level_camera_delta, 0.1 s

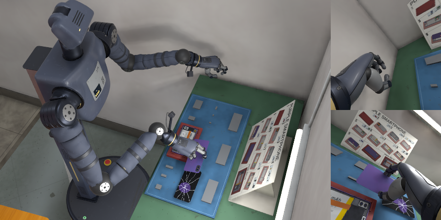R 66 1454 926, 33 95 3, 88 -29 -38, 56, tips 15 13 124, 23 83 125, 7 86 126, -10 42 56, -22 42 51. L 205 1397 1343, 45 89 3, -89 45 1, 8, tips 17 -30 106, 18 -64 108, 6 -43 74, -10 -40 66, -21 -39 60. Camera 1548, -4 78 63, 100 5 0

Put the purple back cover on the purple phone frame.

R482503549499499512485t501511499i500497500m500494499r500499500l501500500 L500500500500500500501t500500500i500499500m500500499r500500500l500499499
